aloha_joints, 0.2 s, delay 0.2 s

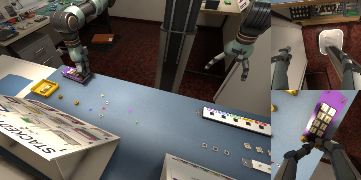R joints -8 23 101 23 -92 158, 377 -354 46, 0 0 -100, -90 -44 0, 4, tips 0 -11 145, 12 6 146, -12 13 147. L joints -46 12 132 9 -85 90, 173 262 62, -1 -1 -100, -13 -99 1, 126, tips 0 75 145, 12 -74 147, -12 -74 147. Torso joints 902. Base. Camera 749 74 471, -61 -27 -75, -37 93 -3
[-0.806, 0.206, 2.302, 0.151, -1.492, 1.576, 1.00, 0.000, 0.075, 0.145, 0.012, -0.074, 0.147, -0.012, -0.074, 0.147, -0.133, 0.406, 1.758, 0.400, -1.609, 2.765, 0.03, 0.000, -0.011, 0.145, 0.012, 0.006, 0.146, -0.012, 0.013, 0.147, 0.902, 0.000, 0.000, 0.000]

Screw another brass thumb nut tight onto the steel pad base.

[-0.806, 0.208, 2.302, 0.151, -1.491, 1.577, 1.00, 0.000, 0.075, 0.145, 0.012, -0.074, 0.147, -0.012, -0.074, 0.147, -0.129, 0.404, 1.759, 0.399, -1.614, 2.905, 0.00, 0.000, -0.001, 0.140, 0.012, 0.000, 0.143, -0.012, 0.000, 0.142, 0.902, 0.000, 0.000, 0.000]
